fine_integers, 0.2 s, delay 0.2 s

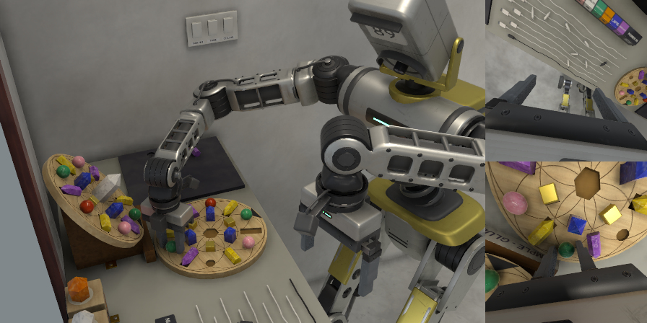R 493 -279 832, -1 0 -100, -42 91 0, 37. L 470 210 1130, 0 0 -100, 0 -100 0, 110. Base. Camera 931 624 1728, -49 -67 -56, -80 60 -3
49309,-27874,83181,6781,-30593,-31,3690,46994,21030,112957,31408,26,3,11000,0,0,0

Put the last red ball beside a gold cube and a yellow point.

48601,-29301,86317,7324,-30466,-44,3690,46994,21027,112959,31408,26,3,11000,-3,1,0
